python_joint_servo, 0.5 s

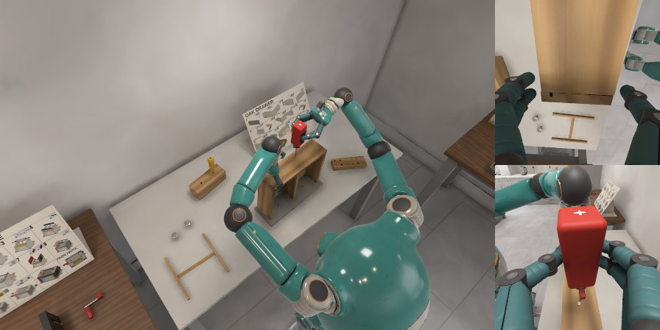R joints 78 55 -8 84 -56 85 -129, 512 -136 471, 1 95 -31, 100 0 3, 35, tips 0 -23 143, 12 29 147, -12 29 147. L joints 116 38 -72 79 -77 98 -110, 509 18 281, 0 0 -100, -100 -6 0, 112, tips 0 66 145, 12 -62 147, -12 -63 147. Torso joints 451. Base. Camera -43 533 1403, 48 -35 -80, -61 -79 -2
right.servo_j([1.353, 0.965, -0.144, 1.463, -0.979, 1.490, -2.257])
right.gripper.move(0.035)
right.move_thumb(0.000, -0.023, 0.143)
right.move_index(0.012, 0.029, 0.147)
right.move_middle(-0.012, 0.029, 0.147)
left.servo_j([2.027, 0.666, -1.265, 1.372, -1.346, 1.705, -1.918])
left.gripper.move(0.112)
left.move_thumb(0.000, 0.066, 0.145)
left.move_index(0.012, -0.062, 0.147)
left.move_middle(-0.012, -0.063, 0.147)
torso.move(0.451)
base.move(0.000, 0.000, 0.000)

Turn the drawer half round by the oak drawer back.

right.servo_j([1.404, 1.024, -0.187, 1.472, -1.011, 1.532, -2.184])
right.gripper.move(0.019)
right.move_thumb(0.000, 0.017, 0.119)
right.move_index(0.012, -0.009, 0.130)
right.move_middle(-0.012, -0.009, 0.131)
left.servo_j([2.051, 0.664, -1.254, 1.349, -1.330, 1.732, -1.927])
left.gripper.move(0.110)
left.move_thumb(0.000, 0.065, 0.145)
left.move_index(0.012, -0.063, 0.147)
left.move_middle(-0.012, -0.064, 0.147)
